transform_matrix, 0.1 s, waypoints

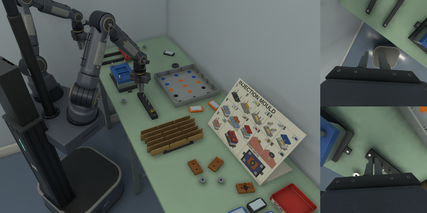R 430 -228 59, 0 0 -100, 28 -96 0, 5. L 443 270 156, 0 -1 -100, 0 -100 1, 30. Base. Camera -502 -1065 1058, 59 44 -67, 60 -80 0
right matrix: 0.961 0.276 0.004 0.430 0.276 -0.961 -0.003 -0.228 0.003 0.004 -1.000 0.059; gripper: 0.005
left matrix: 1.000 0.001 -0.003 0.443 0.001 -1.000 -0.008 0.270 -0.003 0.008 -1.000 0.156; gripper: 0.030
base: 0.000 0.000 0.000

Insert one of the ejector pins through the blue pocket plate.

right matrix: 0.963 0.268 -0.001 0.430 0.268 -0.963 0.001 -0.228 -0.001 -0.001 -1.000 0.079; gripper: 0.000
left matrix: 1.000 0.001 -0.003 0.443 0.001 -1.000 -0.008 0.271 -0.003 0.008 -1.000 0.156
base: 0.000 0.000 -0.001
